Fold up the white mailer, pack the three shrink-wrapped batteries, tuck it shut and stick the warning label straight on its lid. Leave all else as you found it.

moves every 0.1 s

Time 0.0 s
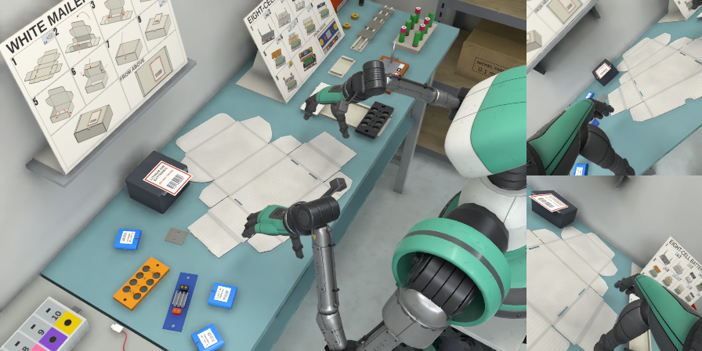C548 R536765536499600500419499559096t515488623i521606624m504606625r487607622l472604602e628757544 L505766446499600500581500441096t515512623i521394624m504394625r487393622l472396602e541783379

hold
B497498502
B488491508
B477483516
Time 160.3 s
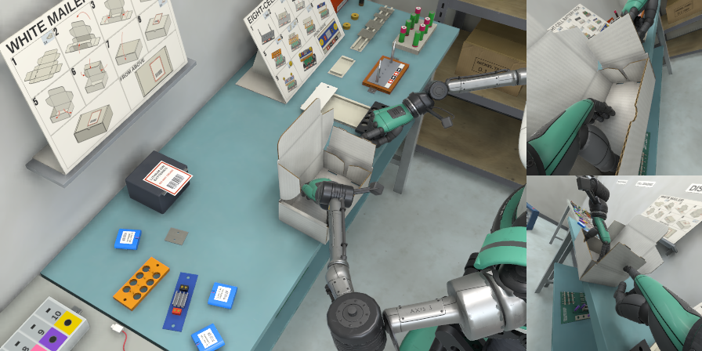C548 R568788537464592485415461464000t526583587i524645595m505540564r490538559l479538554e687737555 L535794489499600501521502402084t514502625i521403626m504402625r488402621l473402606e541739380

R485497496497500506500i493508488
R486499492497500505500i498503496
R485501487498500504500i505497505
R485503484498500504500i510495508
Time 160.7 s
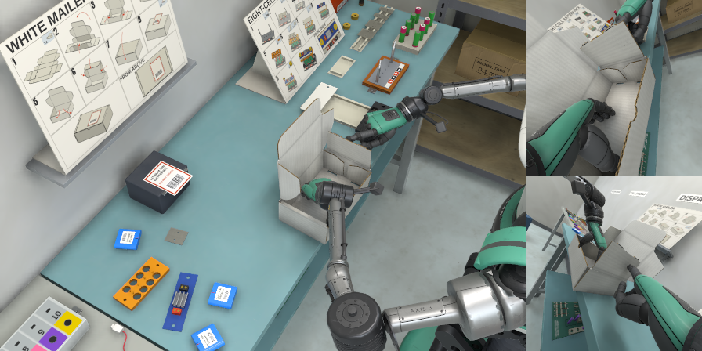C548 R562788533457589482418454466000t526583587i522648591m505540564r490538559l479538554e684742554 L535794489499600501521502402084t514502625i521403626m504402625r488402621l473402606e541739380

R485505482498500504500i510494509
R486511481498500505500i509491510
R486516482498500505500i509490510
R489520485499500505500i509495505
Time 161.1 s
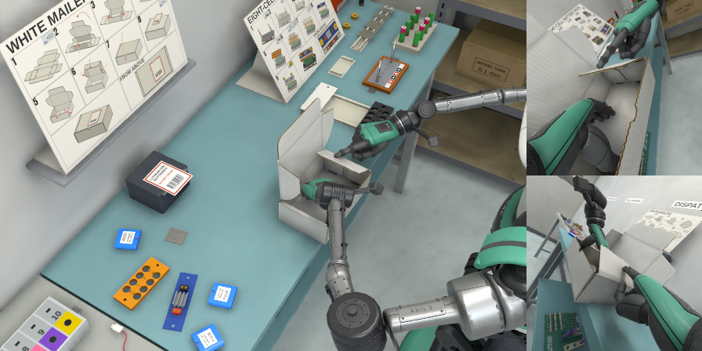C548 R556792526450584479422446468000t526583587i529641599m505540564r490538559l479538554e680749553 L535794489499600501521502402084t514502625i521403626m504402625r488402621l473402606e541739380

R492522489499499504500i507496503
R496519493i504500499
R498514495t502499499i499504495
R499510495t502496502i494504494
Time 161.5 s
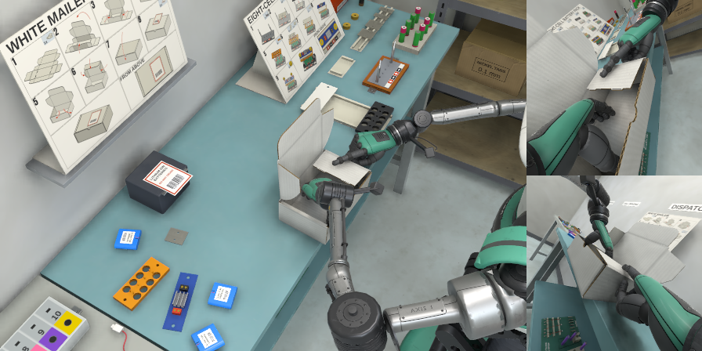C548 R555797524447582477424442470000t526585582i531644596m505540564r490538559l479538554e679756549 L535794490499600501521502402085t514502624i521403626m503402625r488402621l473402606e541739380

Rt501493505i490503496
Rt500492506i489499501
Rt500493505i490494507
Rt500496502i495493509
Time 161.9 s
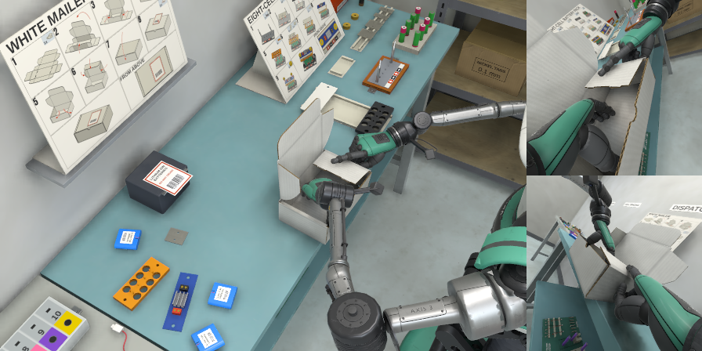C548 R555798523447582477425442469001t527577584i521647592m505540564r490538559l479538554e679757549 L535794489499600501521502402084t514502625i521403626m503402625r488402621l473402606e541739380

hold
hold
hold
hold
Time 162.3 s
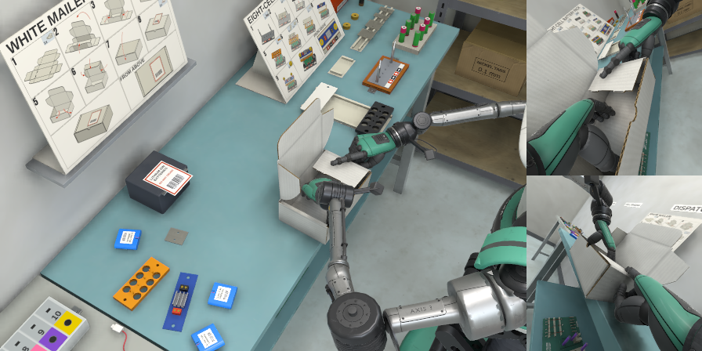C548 R555798523447582477425443468000t527577583i521644596m505540564r490538559l479538554e679757549 L535794489499600501521502402084t514502625i521403626m503402625r488402621l473402606e541739380

hold
hold
R499505501 L498503499t501501500
R499506501 L497493500t501502500i500499500l500499500
